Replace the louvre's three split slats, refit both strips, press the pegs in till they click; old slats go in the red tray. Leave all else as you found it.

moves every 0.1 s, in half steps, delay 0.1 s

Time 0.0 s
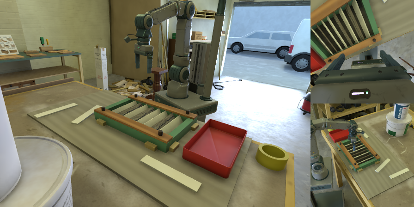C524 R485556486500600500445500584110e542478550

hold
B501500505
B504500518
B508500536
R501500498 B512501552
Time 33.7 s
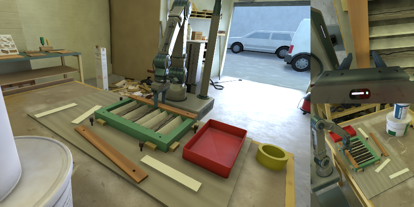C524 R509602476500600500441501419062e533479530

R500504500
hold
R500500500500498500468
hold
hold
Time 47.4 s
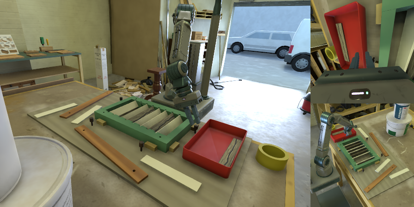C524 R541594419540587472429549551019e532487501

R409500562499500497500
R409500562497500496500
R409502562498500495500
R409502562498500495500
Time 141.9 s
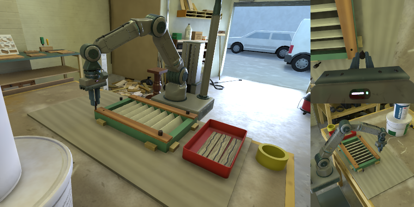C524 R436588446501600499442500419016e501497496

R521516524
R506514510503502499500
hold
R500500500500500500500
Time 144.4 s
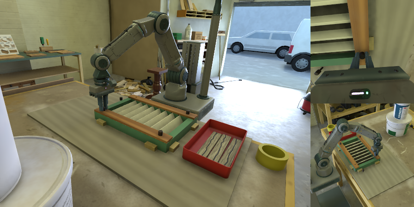C524 R439599451500600499441500419016e501498496

hold
hold
hold
hold
R499482502
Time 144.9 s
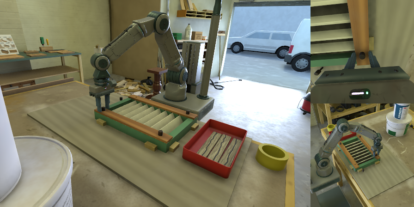C524 R440599451500600499441500419038e501498496

R500466504
R505458525
R511462550
R518476576
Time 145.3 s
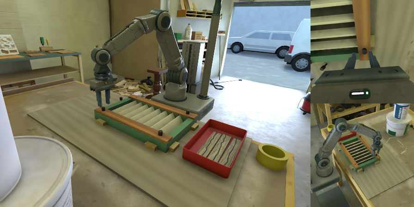C524 R441591456500600499441499419038e504493501

R522492594
R525500602
R522500603
R522498603
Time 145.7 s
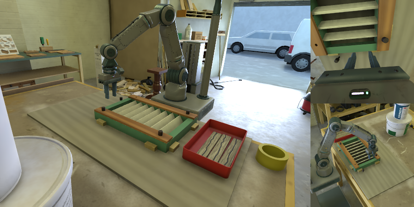C524 R445590477500600499442499419038e511486514

R524498604
R523500601
R522502594
R516512566
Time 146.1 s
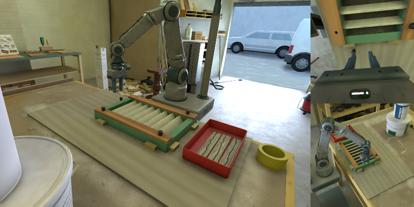C524 R450591499500600499442499419038e517482526

R510522538
R503530517
R502532505
R500522500
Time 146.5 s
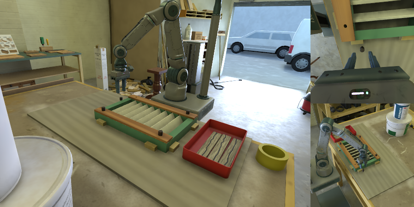C524 R452596504500600499442499419038e516482526

hold
hold
hold
R500520500501500498500
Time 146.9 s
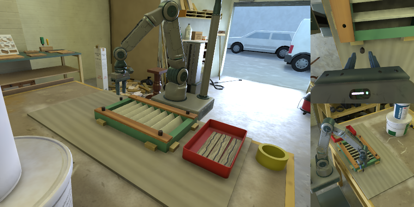C524 R452597504500600499442499419038e515482525

R500538500
R498544499503502499500
R500536500e481512475
R501522498
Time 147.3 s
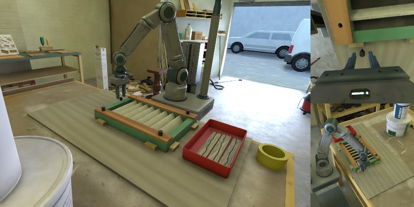C524 R452606504501600500441501419038e510485521

hold
hold
R499498502500500500462
hold
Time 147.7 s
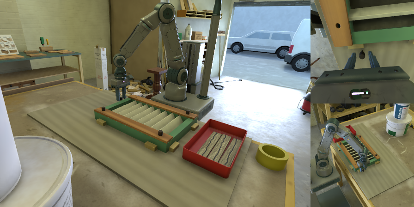C524 R452607504501600501441501419037e510485520

hold
hold
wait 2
R500482500
R501458498
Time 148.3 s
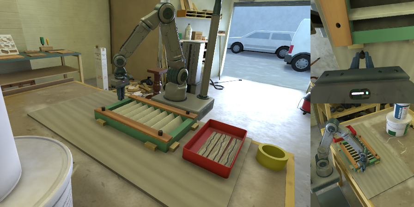C524 R452606504501600501441501419016e511485521

R504430500
R512416499
R538434495
R566464488498498499500
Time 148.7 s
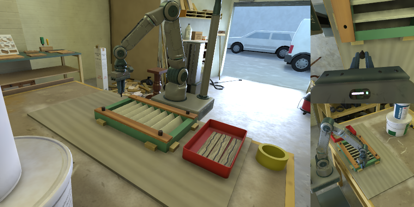C524 R453591504500600500441501419016e521481529

R589488484
R595500485
R571510488500500500500
R538518495
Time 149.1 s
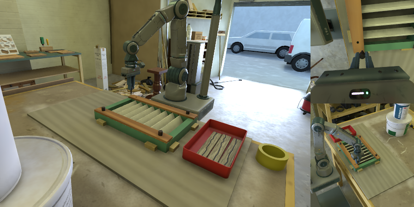C524 R472589501500600500442500419016e532479538

R514514498
hold
hold
hold
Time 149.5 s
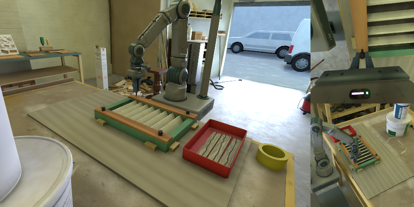C524 R475591501500600500442500419016e533479539

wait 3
R498504499
R498508499
R497514501
R499520502
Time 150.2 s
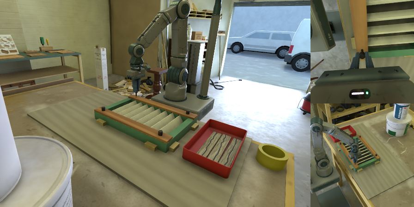C524 R475592500500600500442500419016e531479537

R502522501
R500522500
R500522500
R500524500
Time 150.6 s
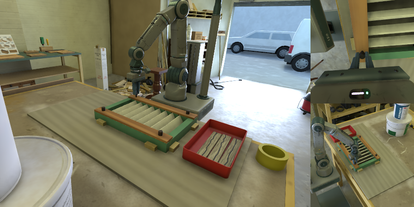C524 R475597501500600500442500419016e529479534

R500522500
R500526500
R500518500
hold
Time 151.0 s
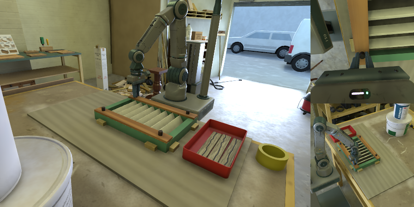C524 R475599501500600500442500419016e528479533

hold
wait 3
R500506500500500500500
R500502500500500500522
R500500500
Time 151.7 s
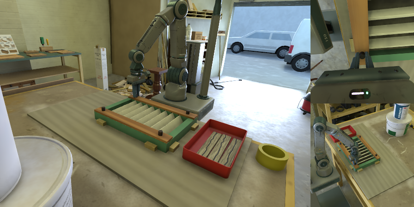C524 R475599501500600500442500419021e528479533

hold
hold
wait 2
R500482500
R500462500
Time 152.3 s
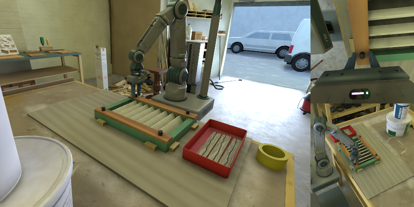C524 R475598501500600500442500419038e529479534

R500436500
R498414499500500500540
R500402500500500500540
R500406500500500500540
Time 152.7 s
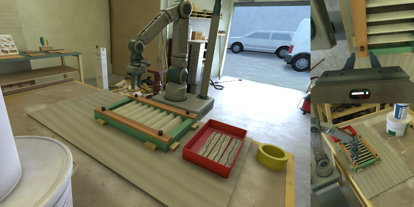C524 R475581501500600500441500419074e537479544

R500428500500500500536
R500454500
R501478498
hold
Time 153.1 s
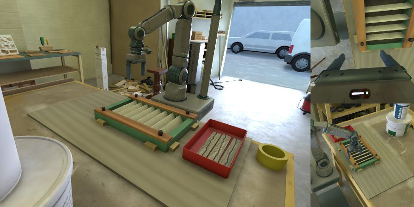C524 R475569501499600500441499419110e541479549

R498500499
hold
hold
hold
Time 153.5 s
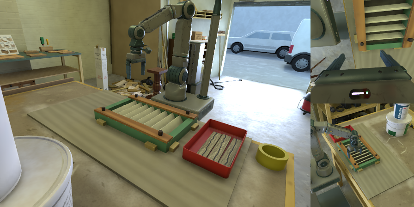C524 R475569501500600500441500419110e541479548

hold
hold
hold
hold
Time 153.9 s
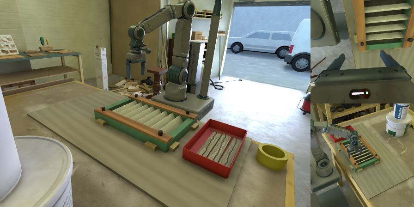C524 R475569501500600500441500419110e541479548

hold
hold
hold
hold
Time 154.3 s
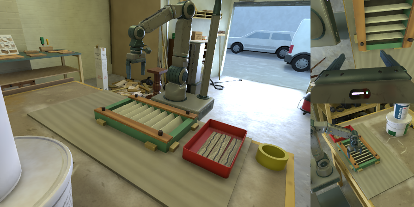C524 R475569501500600500441500419110e541479548

done
